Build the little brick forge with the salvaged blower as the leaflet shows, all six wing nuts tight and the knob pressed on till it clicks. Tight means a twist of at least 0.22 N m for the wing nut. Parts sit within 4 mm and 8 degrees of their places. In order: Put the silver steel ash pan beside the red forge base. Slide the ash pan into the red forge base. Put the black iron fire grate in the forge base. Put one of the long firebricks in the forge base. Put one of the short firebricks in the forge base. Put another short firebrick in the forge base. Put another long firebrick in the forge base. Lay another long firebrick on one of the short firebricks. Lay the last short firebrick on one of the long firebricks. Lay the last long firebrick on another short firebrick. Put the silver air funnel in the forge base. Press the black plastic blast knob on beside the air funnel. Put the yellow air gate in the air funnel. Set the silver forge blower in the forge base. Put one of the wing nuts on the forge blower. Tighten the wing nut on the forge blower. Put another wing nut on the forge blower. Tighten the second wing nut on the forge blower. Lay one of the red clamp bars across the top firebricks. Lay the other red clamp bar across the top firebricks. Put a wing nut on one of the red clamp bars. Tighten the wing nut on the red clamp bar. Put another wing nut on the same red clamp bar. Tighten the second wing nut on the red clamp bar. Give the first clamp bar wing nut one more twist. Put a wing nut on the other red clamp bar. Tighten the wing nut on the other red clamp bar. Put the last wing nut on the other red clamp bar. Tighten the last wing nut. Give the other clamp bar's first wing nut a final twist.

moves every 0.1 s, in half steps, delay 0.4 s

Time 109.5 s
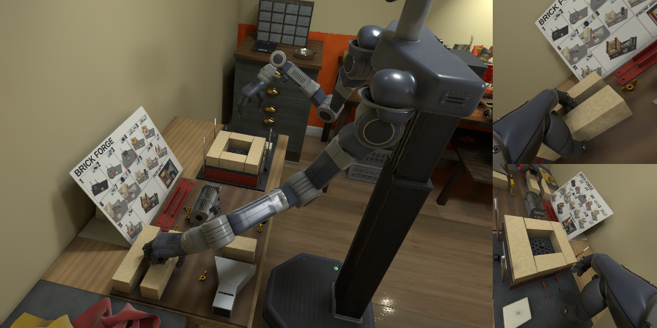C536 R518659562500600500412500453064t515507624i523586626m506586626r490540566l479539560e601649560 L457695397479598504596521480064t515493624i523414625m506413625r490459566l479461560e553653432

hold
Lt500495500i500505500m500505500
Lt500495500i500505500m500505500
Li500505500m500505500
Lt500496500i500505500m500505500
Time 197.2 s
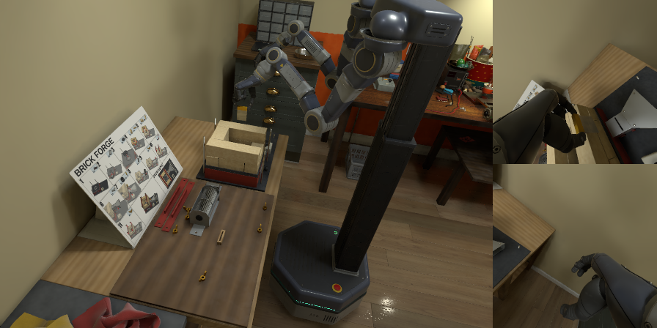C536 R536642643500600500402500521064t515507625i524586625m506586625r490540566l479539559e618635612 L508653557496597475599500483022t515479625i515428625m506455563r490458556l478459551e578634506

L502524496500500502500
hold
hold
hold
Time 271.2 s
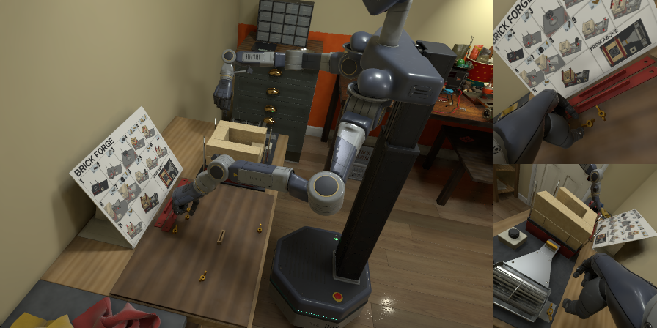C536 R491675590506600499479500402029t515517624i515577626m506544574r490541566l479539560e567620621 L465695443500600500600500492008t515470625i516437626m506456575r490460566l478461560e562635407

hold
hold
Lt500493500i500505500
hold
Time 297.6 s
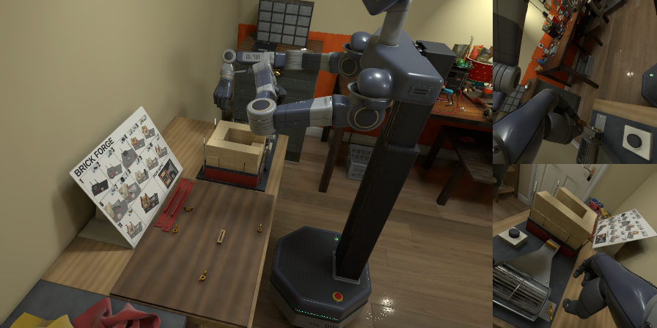C536 R491675590506600498479500402029t515517624i515577626m506544574r490541566l479539560e567620621 L542659571487597520421502439000t515464625i516445626m506456568r490458560l478460555e523618474

L465498400496476494500t500493498e532508402
L465498400496476494500e538508407
L463500400496476494500e544506411
L463498400496474494500e549504419
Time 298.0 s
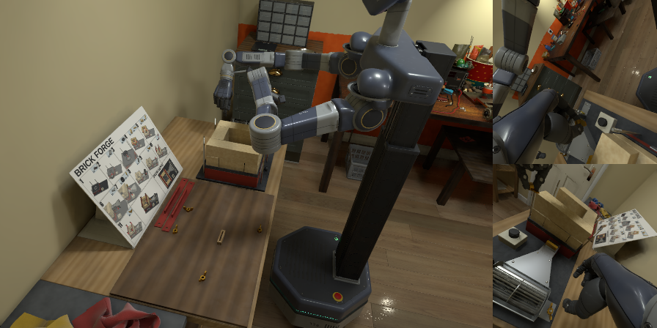C536 R491675590506600499479500402029t515517624i515577626m506544574r490541566l479539560e567620621 L534658549488598515434503425000t516463625i516445626m506456568r490458560l479460554e524619450

L465498400496474494500e553502424
L465498400496476494500e554502434
L463500400498476494500t501494498e556502440
L463500400498474494500e557500446
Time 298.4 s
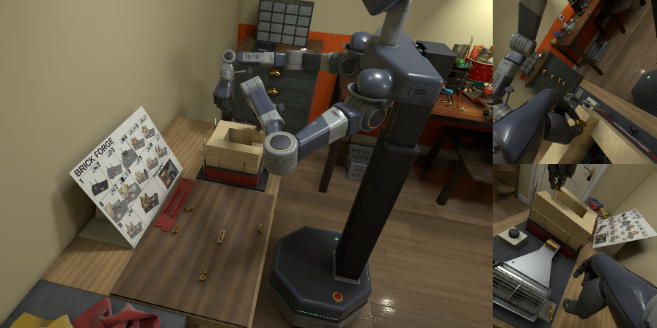C536 R491675590506600499479500402029t515517624i515577626m506544574r490541566l479539560e567620621 L525658526490599510450504413000t515463625i516445626m506456567r490458560l479460554e533621429

L463498402496474494500e553496454
L463498402496476494500t501495499i501505499e548494463
L463500400496476494500t501494498e546494467
L465508402496476494500m500500501e542498473
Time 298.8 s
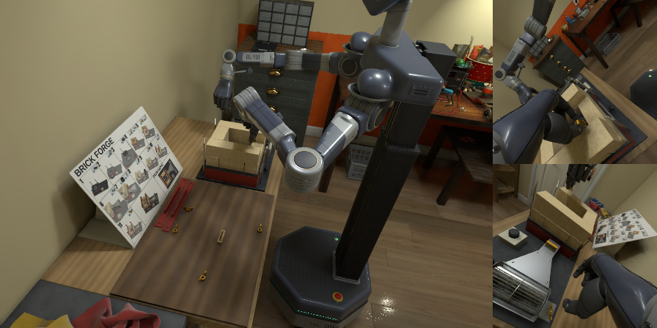C536 R491675590506600499479500402029t515517624i515577626m506544574r490541566l479539560e567620621 L517658504493599507468504405000t515463625i516445626m506456567r490458560l479460554e546622413

L466520406496476494500t500495498l500500501e539504479
L470542416496478496500e531514488
L473562428496482496500r500500501e526522494
L481582449498486498500e518534503
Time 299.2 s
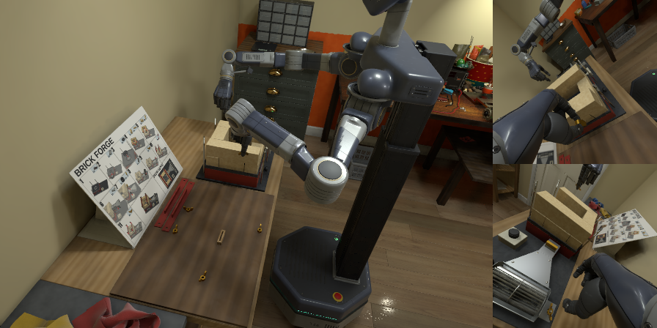C536 R491675590506600499479500402029t515517624i515577626m506544574r490541566l479539560e567620621 L509658482496600503487503401000t516463624i517444626m506456567r490458560l479460554e558621404

L490596469498492498500e515542509
L497602486e509546515
L500600498e505546520
L502588502498500502500e503540518
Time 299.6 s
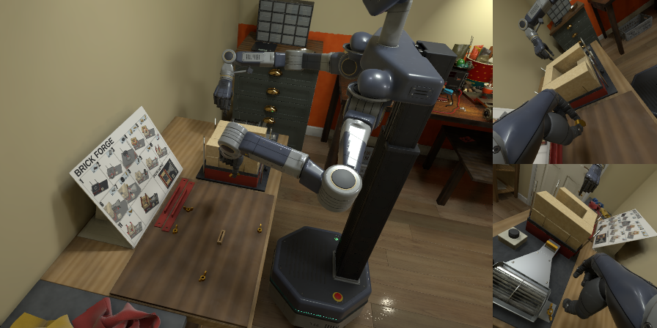C536 R491675590506600499479500402029t515517624i515577626m506544574r490541566l479539560e567620621 L502669464500600501503501400000t515463624i517444626m506456568r490458560l479460555e566624400

L502568502t501494499i500506498e501530516
L502536500i500507498r499500499l500500499e501516510
L504510500i500506498m500500499e498504504
Lt501495498i501505498e498500500
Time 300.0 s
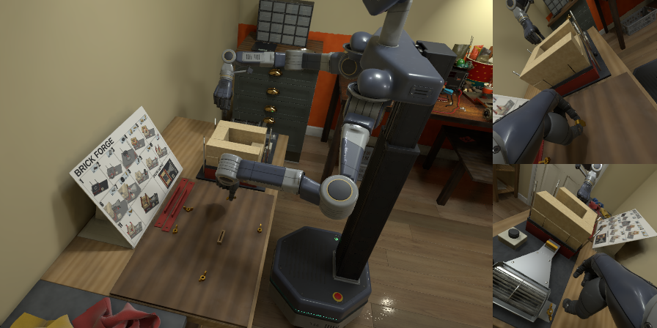C536 R491675590506600499479500402029t515517624i515577626m506544574r490541566l479539560e567620621 L501692461501600500505500400000t515463624i517444626m506456568r490458561l479460555e569634403

hold
Lm500500501
Lt501495499r500500501
L500498502
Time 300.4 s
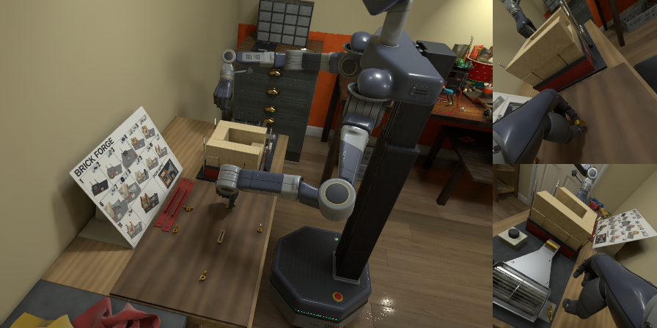C536 R491675590506600499479500402029t515517624i515577626m506544574r490541566l479539560e567620621 L501699461500600500505500400000t515463625i516445626m506456567r490458560l478460554e569638405

L500496504
hold
hold
hold
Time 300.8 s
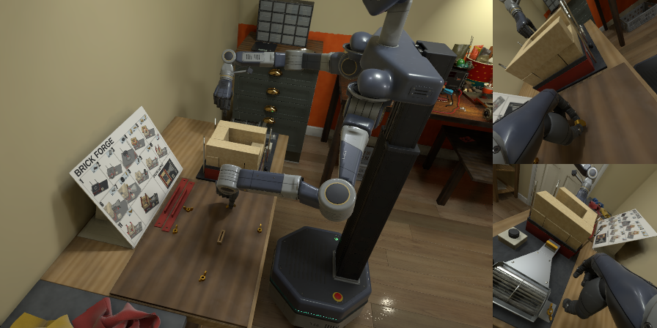C536 R491675590506600499479500402029t515517624i515577626m506544574r490541566l479539560e567620621 L501699461500600500505500400000t516464624i516445626m506456568r490458560l478460554e569638405

L502504500
L502510500
L502512502
L502512500
hold
